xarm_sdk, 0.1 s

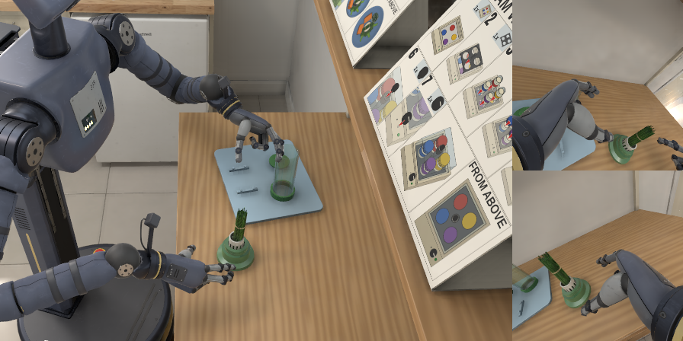R 489 -186 104, 25 78 -58, 95 -30 0, 96, tips 15 -9 124, 23 101 126, 6 102 125, -10 40 66, -22 39 59. L 522 88 198, 33 -79 -52, -92 -39 2, 86, tips 15 4 124, 23 -97 126, 6 -97 125, -10 -40 66, -21 -39 59. Base. Camera 730 -928 1175, -14 70 -70, 96 27 7
right.set_servo_cartesian([488.5, -186.3, 103.9, 179.7, -54.9, 72.6])
right.set_gripper_position(846)
right.move_thumb(14.7, -9.0, 124.0)
right.move_index(23.1, 100.7, 125.9)
right.move_middle(6.3, 102.3, 125.3)
right.move_ring(-10.2, 40.1, 65.7)
right.move_little(-21.5, 38.7, 59.3)
left.set_servo_cartesian([522.3, 88.0, 198.2, 178.1, -58.7, -65.3])
left.set_gripper_position(760)
left.move_thumb(14.8, 3.8, 124.4)
left.move_index(23.5, -97.0, 125.5)
left.move_middle(6.5, -97.0, 125.1)
left.move_ring(-9.9, -40.0, 65.8)
left.move_little(-21.1, -39.5, 59.2)
base.move(0.0, 0.0, 0.0)

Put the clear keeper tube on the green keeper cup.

right.set_servo_cartesian([488.5, -186.2, 104.0, 179.7, -54.9, 72.6])
right.set_gripper_position(850)
right.move_thumb(14.7, -9.9, 123.3)
right.move_index(23.3, 102.7, 125.3)
right.move_middle(6.3, 102.1, 125.3)
right.move_little(-21.2, 38.6, 59.2)
left.set_servo_cartesian([528.2, 133.6, 221.1, 178.0, -57.3, -60.0])
left.move_thumb(14.8, 3.7, 124.4)
left.move_index(23.5, -97.2, 125.5)
left.move_middle(6.5, -97.1, 125.1)
left.move_ring(-9.9, -39.9, 65.8)
left.move_little(-21.5, -39.6, 58.4)
